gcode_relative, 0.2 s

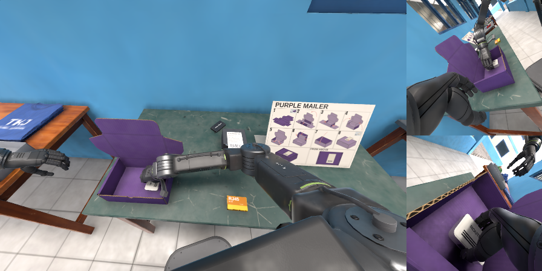R 433 117 799, 19 -7 -98, 32 95 0, 51, tips 13 9 105, 17 72 105, 2 72 105, -10 71 102, -23 68 92. L 498 416 931, 3 -21 -98, -14 97 -21, 40, tips 12 -13 104, 18 -66 105, 4 -66 105, -10 -66 102, -23 -68 92. Base. Camera 130 -19 1374, 65 -19 -74, -27 -96 0

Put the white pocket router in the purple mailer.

T1 G91 G1 X0.0 Y0.0 Z0.0 A0.0 B0.0 C0.0 S37.0
T1 M100 (thumb) 0.6 -17.6 3.0
T1 M100 (index) 0.1 10.5 0.5
T1 M100 (middle) -0.5 5.5 0.5
T1 M100 (ring) -0.8 3.9 0.2
